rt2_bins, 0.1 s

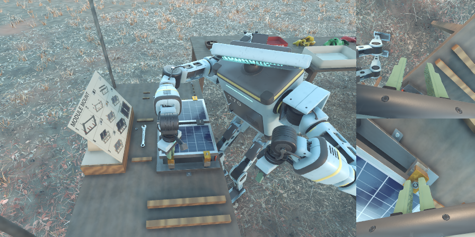R 578 11 929, 1 0 -100, 93 37 1, 12. L 365 331 989, 1 0 -100, 100 1 1, 34. Base. Camera 840 460 1643, -41 -60 -69, -82 57 0

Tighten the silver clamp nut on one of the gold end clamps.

0 128 128 128 128 129 86 239 128 128 128 128 128 128 176 128 128 128
